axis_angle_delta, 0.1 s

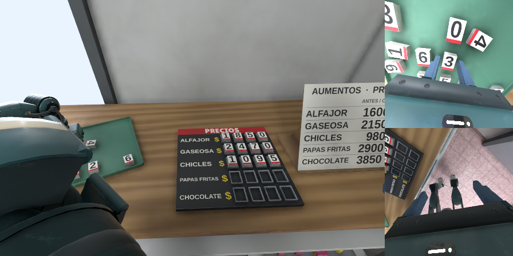R 396 -129 273, 0 0 -100, 0 -100 0, 110. L 159 636 24, 1 1 -100, 88 -48 1, 42. Base. Head 40 40. Camera 94 55 510, 59 49 -64, 64 -77 0

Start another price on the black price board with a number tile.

left position: 0.0 0.0 0.0; gripper: 0.2
base: 0.0 0.0 0.0
